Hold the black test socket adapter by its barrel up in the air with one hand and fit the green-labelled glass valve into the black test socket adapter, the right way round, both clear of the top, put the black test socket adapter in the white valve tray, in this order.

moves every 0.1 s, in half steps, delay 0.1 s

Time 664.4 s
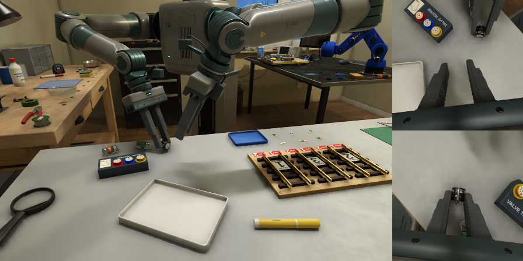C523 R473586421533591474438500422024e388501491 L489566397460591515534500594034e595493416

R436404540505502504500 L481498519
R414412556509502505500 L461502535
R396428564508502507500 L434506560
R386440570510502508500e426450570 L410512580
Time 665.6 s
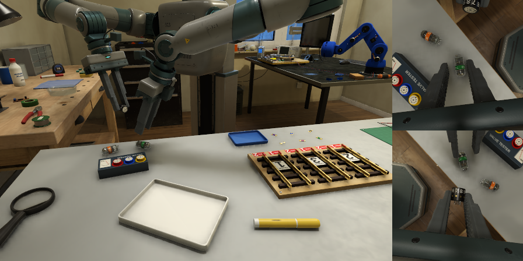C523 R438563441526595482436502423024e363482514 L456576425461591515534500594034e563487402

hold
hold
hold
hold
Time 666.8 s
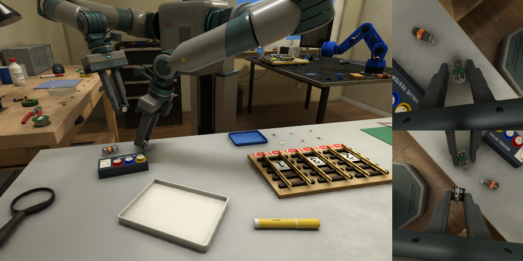C523 R438563441525595482436502423024e364482514 L455587425460591515534500594034e559492400

hold
hold
hold
hold
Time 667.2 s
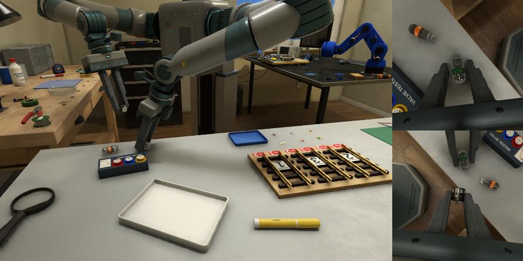C523 R438563441525595482436502423024e364482514 L455589425460591515534500594034e558494400

L499498502498500499491
hold
L499498504500500500491
L501498504500500500500
L501498503500500500491
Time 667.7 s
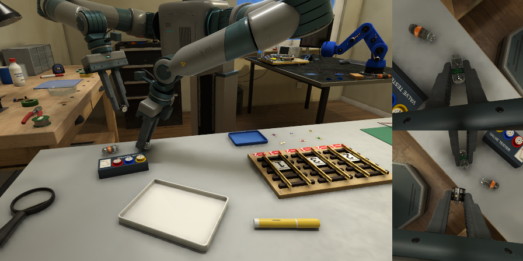C523 R438563441525595482436502423024e364482514 L455589425460591514534500594021e558494400

L501498503
hold
hold
R514498490498500499500 L499480502e496484501
R532498475 L502460501500502500500
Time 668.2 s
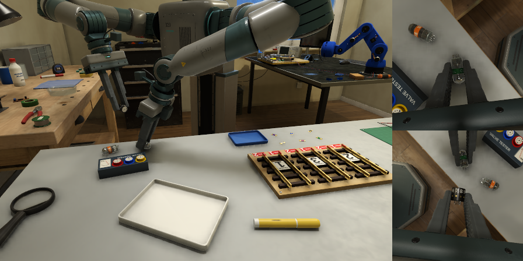C523 R438563441525595482436502423024e364482514 L455589425460591514534500594021e558494400

R558498454 L516426489501510503500
R578498437 L536404474503518503500
R592498427 L562400453506528506500
R595498424 L582410439508536507500
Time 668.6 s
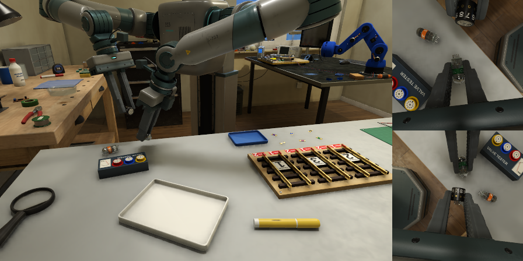C523 R446563434525595482436503423024e369483508 L458579423460590517539500592021e563490401

R584498433 L596426427509540509500
R566498446 L594440428509540509500
R540498467 L561456457508534509500
R522496484 L520470490506526506500e508502503
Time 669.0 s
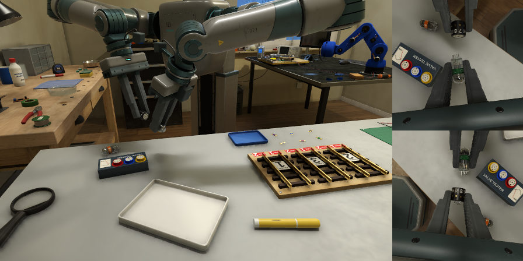C523 R459563423525595482436503423024e382484497 L472567412461587529557498582021e579491407

L495482509503516503500e483490494
Re508498496 Le484494492
R499498502 L494494506
hold
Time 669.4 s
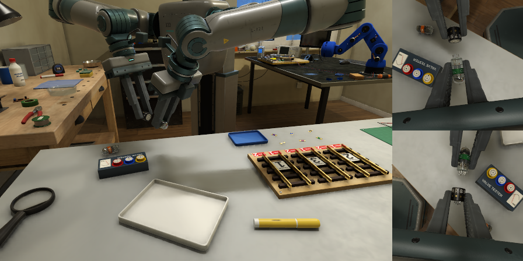C523 R460563422525595481436502423024e385485495 L472565412462586535564497577021e580491408

hold
hold
hold
R499498504 L499498504
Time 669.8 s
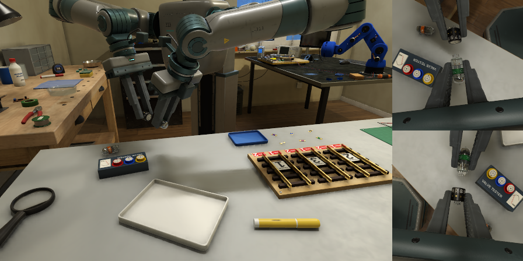C523 R461563422525595481436502423024e385484495 L473564411462586535564498577021e580491408

hold
R499498504 L499498504
hold
R499498504
L499498504
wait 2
L495498509
L489498515503500499500
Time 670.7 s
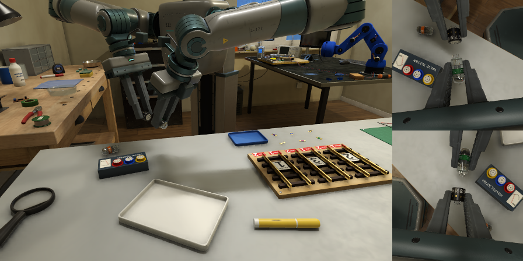C523 R460563422525595481436502423024e385484495 L472565412462586535564498577021e580491407

L483498520505500497500
L480496523506500496500
L483496520506500496500
L486496516
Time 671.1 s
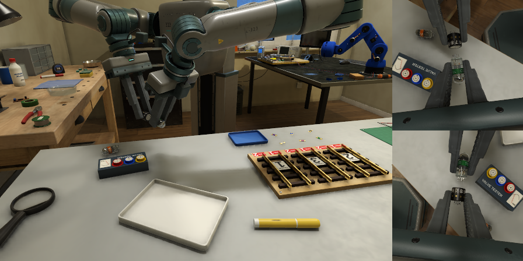C523 R460563422525595481436502423024e385484495 L470565414463585537564495577021e577491406

L492496512503500499500
hold
hold
hold
